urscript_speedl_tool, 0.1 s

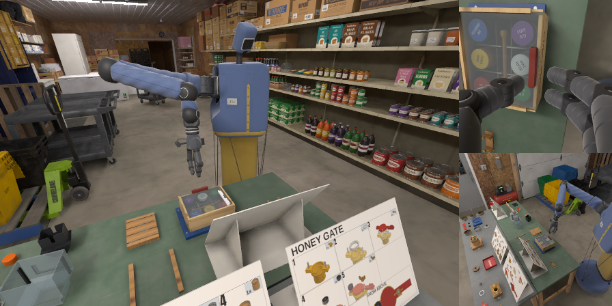R -164 512 851, 5 97 -24, -42 24 88, 26, tips 0 -25 176, 15 24 178, -15 23 178. Base. Camera 1485, -1 44 90, 100 2 0

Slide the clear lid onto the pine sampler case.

speedl(in_tool([0.007, 0.035, -0.102, 0.25, 0.03, 0.01]), a=5)
rq_move(211)
set_thumb([0.000, 0.000, 0.000])
set_index([0.000, 0.000, 0.000])
set_middle([0.000, 0.000, 0.000])
set_base([0.000, 0.000, 0.01])
